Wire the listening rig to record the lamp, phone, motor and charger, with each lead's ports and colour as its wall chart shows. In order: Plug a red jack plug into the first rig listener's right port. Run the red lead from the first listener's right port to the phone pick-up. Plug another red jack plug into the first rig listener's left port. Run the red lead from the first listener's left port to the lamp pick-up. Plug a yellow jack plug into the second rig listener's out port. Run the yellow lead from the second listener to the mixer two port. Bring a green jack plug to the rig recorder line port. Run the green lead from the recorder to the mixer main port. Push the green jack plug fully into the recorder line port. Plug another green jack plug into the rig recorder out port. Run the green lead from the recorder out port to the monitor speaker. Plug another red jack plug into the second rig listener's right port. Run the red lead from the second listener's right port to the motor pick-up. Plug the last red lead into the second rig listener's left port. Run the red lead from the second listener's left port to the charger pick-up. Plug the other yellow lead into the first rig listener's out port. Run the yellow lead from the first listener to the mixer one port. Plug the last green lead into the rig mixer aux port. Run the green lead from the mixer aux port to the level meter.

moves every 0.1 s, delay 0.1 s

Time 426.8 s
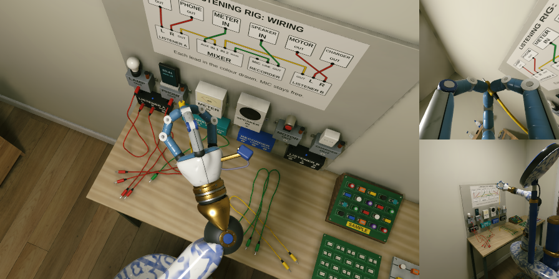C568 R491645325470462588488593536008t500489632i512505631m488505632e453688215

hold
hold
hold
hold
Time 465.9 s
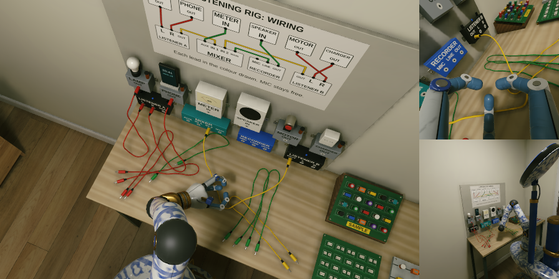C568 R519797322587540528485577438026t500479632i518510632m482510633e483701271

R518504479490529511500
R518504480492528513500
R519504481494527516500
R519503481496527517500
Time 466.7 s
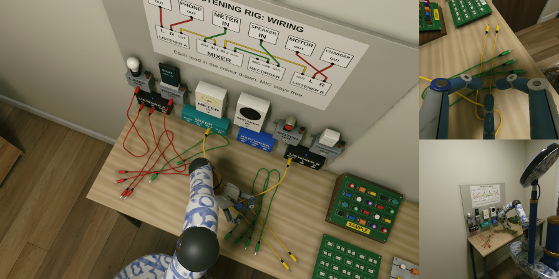C568 R534802302551574457414542470026t500479632i518510632m482510633e496703267

R519503479505524519500
R520504478507523519500
R521505476508523518500
R522506475509523518500
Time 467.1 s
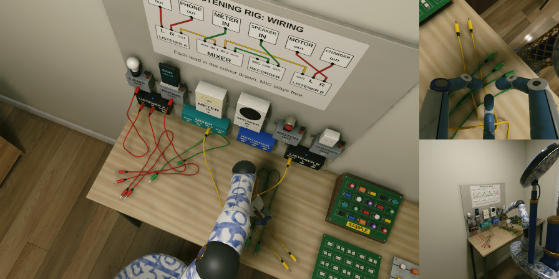C568 R541804293511588453402516507026t500479632i518510632m482510633e507705260

R522508474510523518500
R521511474510522517500e535517464
R517515479509519514500e536522464
R512517485506514511500e530522473
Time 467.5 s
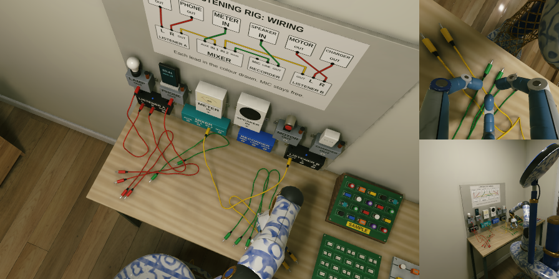C568 R549808283474591469409488540026t500479632i518510632m482510633e520710247

R506512493503507507500
hold
hold
hold
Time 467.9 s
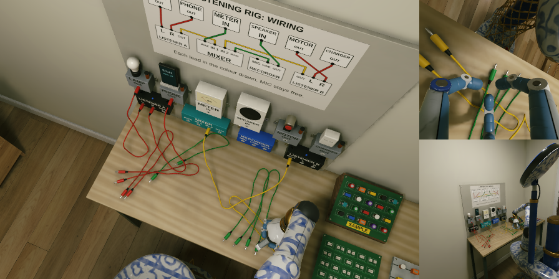C568 R551812280463590476415478548026t500479632i518510632m482510633e529716240

R491503495500499500500e499498493
R483507491500498500500e499497486
R485510492e503501486
R490512496500499500500e506506489
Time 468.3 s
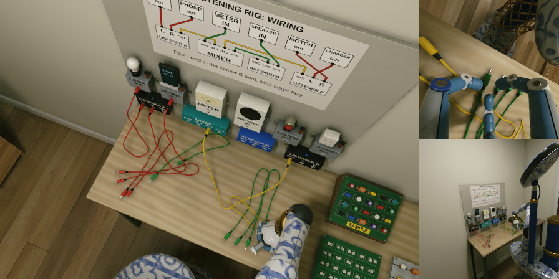C568 R546814278464590475414478546026t500479632i518510632m482510633e529716237

R495513498e506507494
R498511499500498500500e505505499
R500506500500489500500
R501503500500479500500
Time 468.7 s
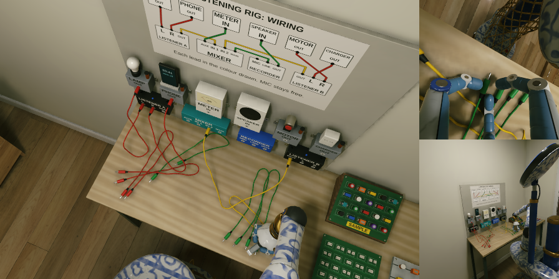C568 R544819277465590474412478543026t500479632i518510632m482510633e531718234

R500501500500475500500
R500500499500474499500
R500499499499474499500
R501499500499476500500
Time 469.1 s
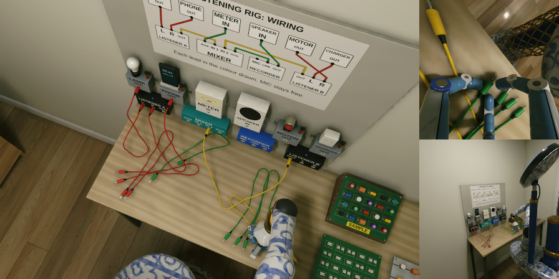C568 R545820276477590463403478507026t500479632i518510632m482510633e531718237

R501500500500486500500
hold
hold
hold
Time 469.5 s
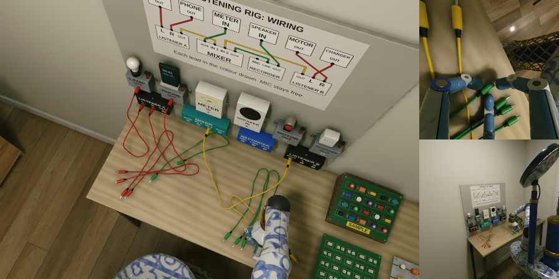C568 R545820276484590459403478490026t500479632i518510632m482510633e530718239

hold
R500501499500496500500t500503500i498499500m503499500
R501503499500493500500t500505500i493496500m504498500
Rt500505500i496498500m504498500
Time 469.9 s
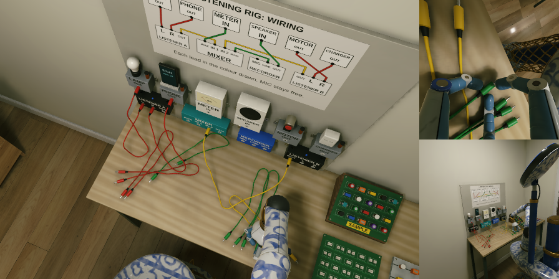C568 R545820276486590459403478486024t500480632i517510632m483510633e530717239

Rt500504500i496498500m504497500
Rt500504500i496498500m504497500
Rt500504500i498499500m504497500
Rt500504500i500501500m500500499
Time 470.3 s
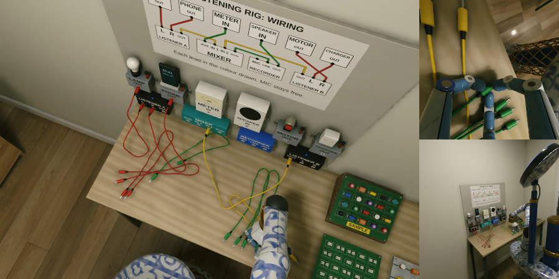C568 R546820275487590459404478484014t500485633i513507633m487507633e530717239

Rt500502499i496498498m504498498
Rt500502498i494497497m506497497
Rm506497497
Rt500503498i493497497
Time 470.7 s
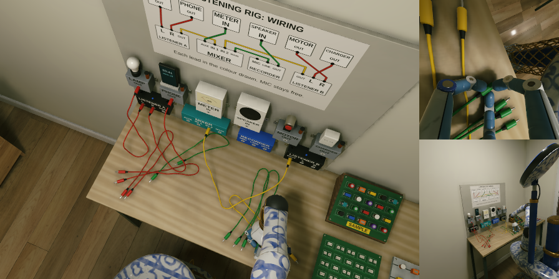C568 R545820275487590458404478484012t500486632i513507632m489507633e530717239

R500501500i493497496m506496496
Rt500504497i492496495m507496495
R500498500500499499500m507495494
R500492500499499499500t500505497i491496495m508495494e498498498
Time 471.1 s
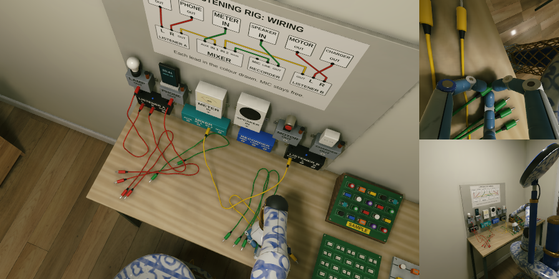C568 R545820275487590458404478483011t500487632i512506632m489507633e530717239

R500488500m509494493
R500487500499499500500t500506496i491496495
R500485501498498499500m510494492
R500483501498498498500
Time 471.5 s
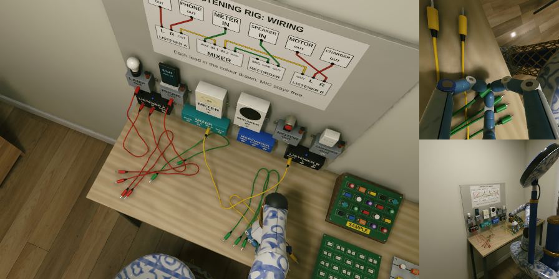C568 R545815275488589457404479482010t500487632i510505631m489507633e528716238

R500481502497497497500m510493492
R500480502496496497500
R501477503495495497500
R501474502494494496500
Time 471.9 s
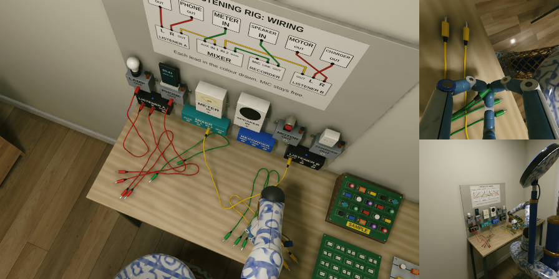C568 R546807276495588452404482478009t500487632i510505632m488507633e524712240

R500471503493492495500
R501468504491491494500
R501464505489489492500t500508495i491497494m512492490e486491511
R501460505488487491500t500509494i490496493m513491489e485491511
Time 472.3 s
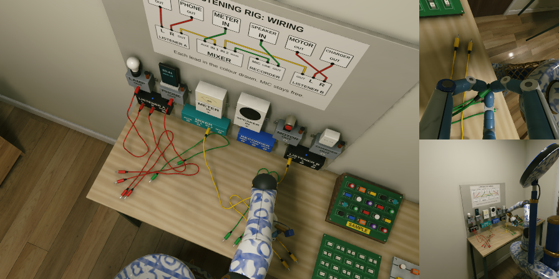C568 R547793278509582443406487468009t500487632i510505631m488507633e518707244

R501455505486485489500t500510493i489495492m514490488e481489512
R501451506483483487500e477488514
R501450507481481486500i490496493e469486515
R501448506481480485500e462483513
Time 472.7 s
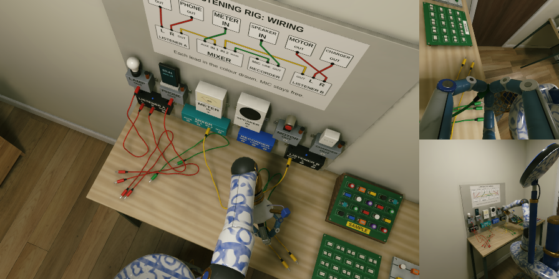C568 R548772280536564432415493448008t500487632i509504631m489506632e509702248

R501449506481480485500e461484507
R501450505480479485500e465486501
R501451505480479485500
R502451504481480485500
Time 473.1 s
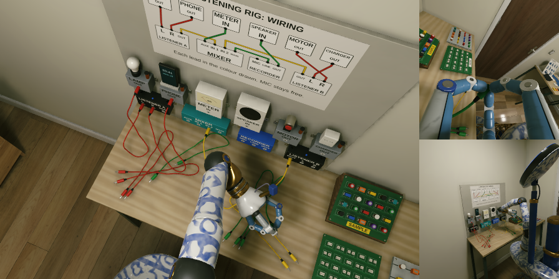C568 R550749282568533435433491426008t500487632i509504631m489506632e493695251

R502450504481480485500
R502450505481479485500
R502447505481479485500i491496494
R503445504481480485500
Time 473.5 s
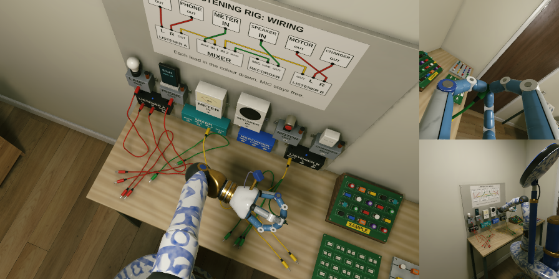C568 R552726285589500455456481412008t500487632i509504631m489506632e480689244

R504443504481480486500
R504440505482480486500m513489487
R503440504484482487500
R503444504486485490500
